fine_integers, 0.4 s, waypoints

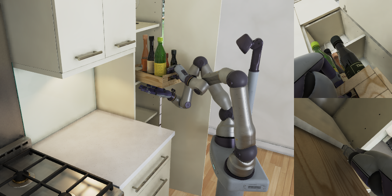R 490 -277 279, 25 15 96, 95 16 -28, 34, tips 61 114 82, 33 158 106, 6 170 110, -22 161 106. L 406 -233 332, 68 -62 -40, -30 26 -92, 0, tips 16 -41 136, 22 -49 136, 6 -47 133, -11 -47 130. Camera 475 1464 881, 4 -92 -39, -100 -5 1
49027,-27686,27852,-3040,1075,-13737,3380,6112,11403,8188,3344,15843,10569,550,17023,11050,-2226,16054,10604,40619,-23310,33172,-9486,21088,-13909,0,1586,-4053,13554,2220,-4902,13596,550,-4703,13317,-1144,-4669,13032

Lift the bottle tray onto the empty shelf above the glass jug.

49137,-26014,26971,-3305,-548,-11693,3401,6112,11400,8190,3344,15936,10518,550,17014,11064,-2204,16052,10609,41486,-25548,33435,-9988,20856,-13483,0,2253,-7613,11846,2021,-2909,12497,550,-4438,13115,-1136,-4774,13095
